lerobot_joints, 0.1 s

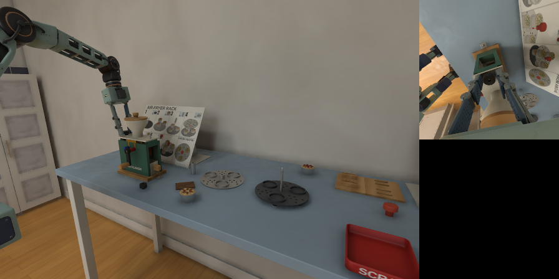R joints -27 37 -20 73 -2 77 109, 580 73 190, -5 -25 -97, 99 -17 0, 34. Torso joints 349. Base. Camera -81 -690 373, 86 45 -25, 46 -89 -2
{"j1.pos": -26.6, "j2.pos": 36.8, "j3.pos": -20.5, "j4.pos": 72.7, "j5.pos": -1.6, "j6.pos": 77.3, "j7.pos": 109.4, "grip.pos": 25, "t1.pos": 349.0, "forward.pos": 0.0, "left.pos": 0.0, "turn_left.pos": 0.0}

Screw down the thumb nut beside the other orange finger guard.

{"j1.pos": -25.6, "j2.pos": 29.6, "j3.pos": -15.4, "j4.pos": 83.5, "j5.pos": -7.5, "j6.pos": 66.1, "j7.pos": 84.8, "grip.pos": 25, "t1.pos": 348.9, "forward.pos": 0.1, "left.pos": -0.2, "turn_left.pos": 0.0}
